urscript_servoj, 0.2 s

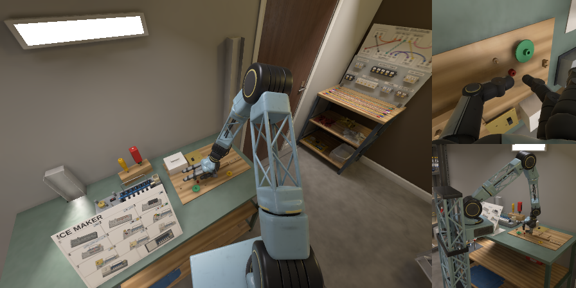R joints 13 48 16 115 34 22 -124, 639 117 44, 0 41 -91, 0 91 41, 18, tips 0 8 163, 30 125 156, 0 50 178, -30 127 155. Torso joints 631. Base. Camera 21 183 927, 70 -17 -69, -24 -97 0
servoj([0.2251, 0.8419, 0.2804, 2.0054, 0.5883, 0.3911, -2.1617])
rq_move(224)
set_thumb([0.000, 0.008, 0.163])
set_index([0.030, 0.125, 0.156])
set_middle([0.000, 0.050, 0.178])
set_ring([-0.030, 0.127, 0.155])
set_torso([0.631])
set_base([0.000, 0.000, 0.0000])

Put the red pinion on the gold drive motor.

servoj([0.2285, 0.8577, 0.2853, 2.0028, 0.5889, 0.3751, -2.1677])
set_ring([-0.030, 0.128, 0.154])
set_base([0.000, 0.000, -0.0003])
